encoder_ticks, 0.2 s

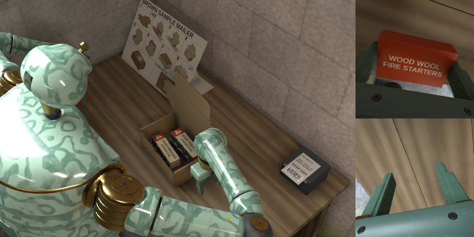R joints 72 53 -81 124 107 -109 24, 382 -210 141, 1 0 -100, 99 -15 1, 57. L joints 61 90 -86 109 98 -72 44, 327 484 73, -1 0 -100, 2 -100 0, 87. Torso joints 344. Base. Camera -156 -729 1283, 42 52 -74, 75 -66 -4
2871,2646,1128,3460,3260,810,2323,57,2742,3068,1074,3292,3168,1229,2545,87,344,0,0,2048

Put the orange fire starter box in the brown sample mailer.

2870,2645,1129,3458,3260,810,2322,57,2780,3077,1127,3368,3225,1109,2634,77,344,0,0,2048
